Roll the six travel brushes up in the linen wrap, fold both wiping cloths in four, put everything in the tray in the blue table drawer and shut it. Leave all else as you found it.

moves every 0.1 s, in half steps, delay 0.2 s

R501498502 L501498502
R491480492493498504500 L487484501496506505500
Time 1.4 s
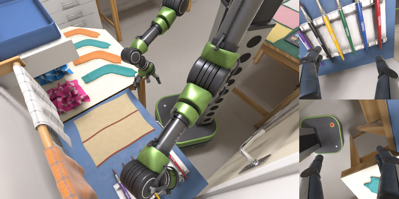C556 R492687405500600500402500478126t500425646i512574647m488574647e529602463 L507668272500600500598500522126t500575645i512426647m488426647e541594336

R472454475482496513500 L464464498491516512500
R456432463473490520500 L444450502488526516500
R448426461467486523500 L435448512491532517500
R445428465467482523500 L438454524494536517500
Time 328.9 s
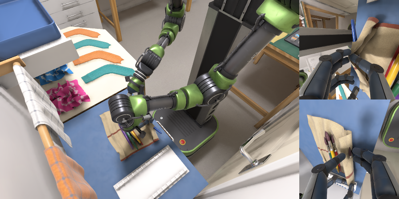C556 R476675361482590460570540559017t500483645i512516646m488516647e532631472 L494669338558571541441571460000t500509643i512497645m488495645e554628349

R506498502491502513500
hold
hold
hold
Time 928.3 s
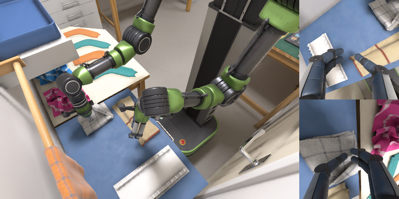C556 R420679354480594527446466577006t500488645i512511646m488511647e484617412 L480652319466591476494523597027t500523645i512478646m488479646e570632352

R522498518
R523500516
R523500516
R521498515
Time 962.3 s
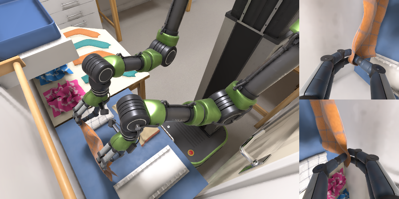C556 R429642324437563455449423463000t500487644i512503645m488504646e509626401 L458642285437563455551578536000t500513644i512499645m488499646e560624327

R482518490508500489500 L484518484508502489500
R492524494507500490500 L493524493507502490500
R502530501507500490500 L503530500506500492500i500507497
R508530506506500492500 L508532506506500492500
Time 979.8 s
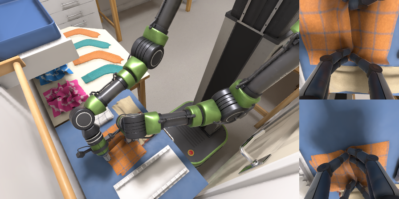C556 R448682305500600500442500582000t500492646i512505647m488506647e495611383 L470682324494600496442500582000t500509646i512495647m488491646e568628332

R502476501 L502476501t500488495
R502474501 L502476501
R502476501 L502476501
R502476501 L502476501
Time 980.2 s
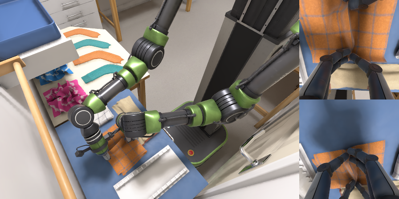C556 R448679305500600500442500582000t500492646i512504647m488506647e495612383 L470679324494600496442500582000t500509645i512495647m488491646e568628332

R502478501 L502476501
R502478501 L502478501
L502484501
R502492501
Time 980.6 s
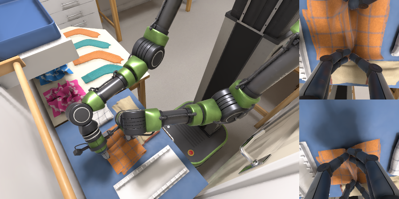C556 R448675305500600500442500582000t500492646i512504647m488506647e496612384 L470675324494600496442500582000t500509646i512495647m488491646e568628331

hold
hold
R502498501
R502494501 L502494501
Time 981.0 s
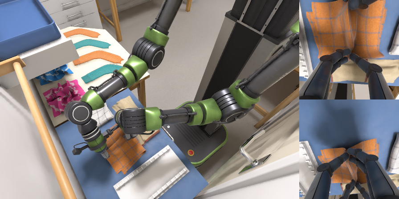C556 R448673305500600500442500582000t500492646i512504647m488506647e496612384 L470673324494600496442500582000t500509646i512495647m488491646e568628331

R502488501 L502490501
R500480503 L502482501
R500474503 L502474501
R499470504 L500468503
R501468506 L500466503
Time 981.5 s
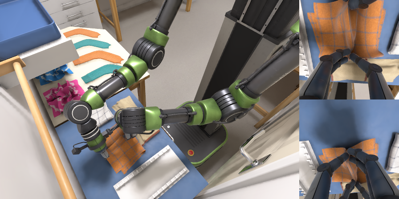C556 R448672305500600500442500581000t500492646i512504647m488506647e496612384 L470672324494600496442500582000t500509646i512495647m488491646e567628331

R499466504 L500466503
R499466504 L500466503502500501500
R499466504502500501500 L500466503
R498466506503500502500 L499466504503500502500
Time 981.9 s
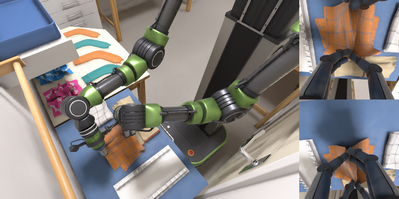C556 R448666306500600500442500582000t500492646i512504647m488506647e496612384 L470665324494600496442500582000t500509646i512495647m488491646e566627331

R498466506 L499468504503500502500
R495466507503500502500 L499468504503500502500
R497466508505500503500 L498468506503500502500
R497466508505500503500 L498466506505500503500
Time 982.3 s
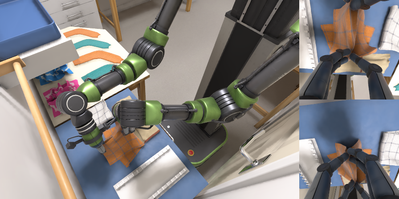C556 R447660307499600501442498582000t500492646i512504647m488506647e496612384 L470660325493600498442498582000t500509646i512495647m488491646e565627331

R497468508505500503500 L500468507505500503500
R495470507 L501470506
R497476505503500502500 L499476504503500502500
R499482504 L499482504
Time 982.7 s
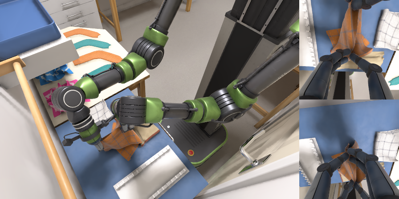C556 R446654308497600504442495581000t500492646i512504647m488506647e495611383 L469654326491600500442494581000t500509646i512495647m488491646e564627330

R500490503 L500490503
hold
hold
R502498501
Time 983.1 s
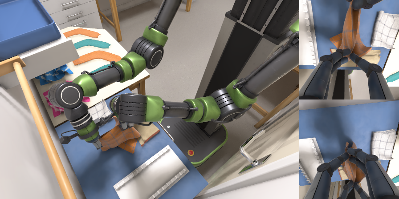C556 R445651309496600506442493581000t500492646i512505647m488506647e495611383 L469651326490600502442493581000t500509646i512495647m488491646e564626330

hold
hold
hold
hold
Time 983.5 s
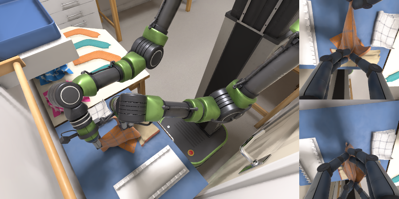C556 R445651309496600506442493581000t500492646i512504647m488506647e495611383 L469651326490600502442493581000t500509646i512495647m488491646e564626330

R503498502 L503498502
hold
hold
hold
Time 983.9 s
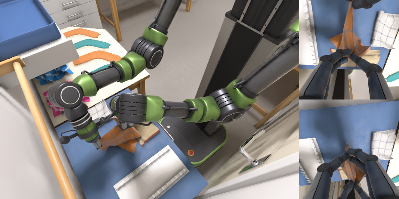C556 R445651309496600506442493581000t500492646i512504647m488506647e495611383 L469651326490600502442493581000t500509646i512495647m488491646e564626330

hold
hold
hold
hold
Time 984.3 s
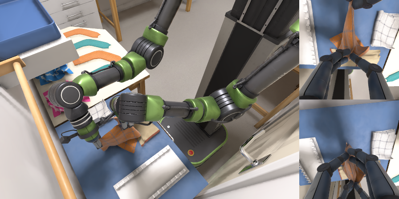C556 R446651309496600506442493581000t500492646i512504647m488506647e495611383 L469651326490600502442493581000t500509646i512495647m488491646e564626330

hold
hold
hold
hold
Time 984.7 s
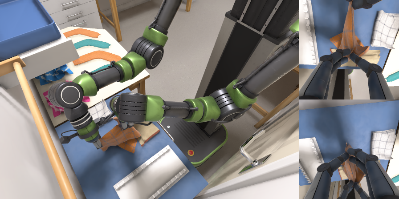C556 R445651309496600506442493581000t500492646i512504647m488506647e495611383 L469651326490600502442493581000t500509646i512495647m488491646e564626330

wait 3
R500500500 L501502498
R500502497498500499500 L500504497498500499500
R496506495497500498500 L496508495497500498500
R495510494495500497500 L493510493495500497500
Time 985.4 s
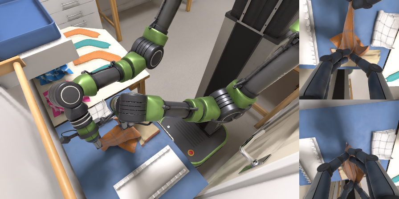C556 R445651309496600506442493581000t500492646i512504647m488506647e494611383 L469651326490600502442493581000t500509646i512495647m488491646e564626330

R495514494495500497500 L491512491495500497500
R494514491495500497500 L492514490495500497500
R494516491495500497500 L492516490495500497500
R496516492 L494516491
